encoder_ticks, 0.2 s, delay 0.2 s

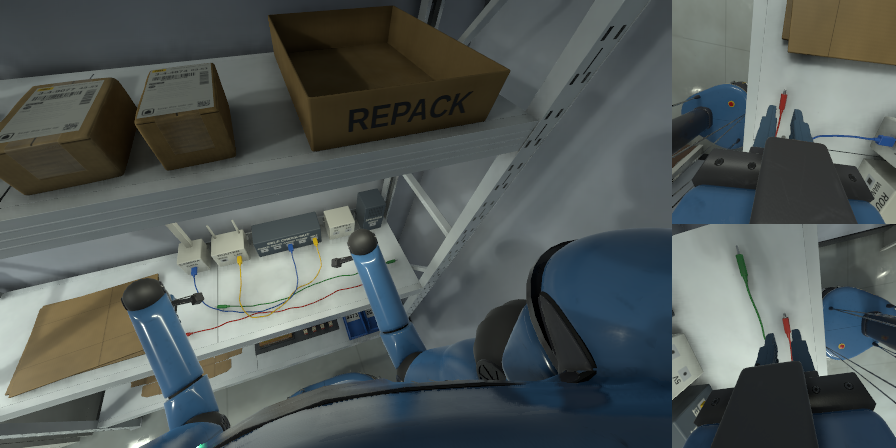R joints -5 -1 114 -13 -111 90, 422 -235 80, 3 -21 -98, -100 1 -4, 23. L joints 18 3 110 -12 -108 68, 425 372 82, 0 21 -98, 100 -1 0, 23. Torso joints 789. Base. Camera 103 -22 828, 58 -18 -79, -29 -96 0
1995,2032,3347,1897,783,3076,23,2249,2078,3299,1912,814,2817,23,789,0,0,2048

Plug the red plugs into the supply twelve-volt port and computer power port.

1997,2028,3299,1906,820,3078,23,2249,2067,3259,1915,865,2827,23,789,0,0,2048
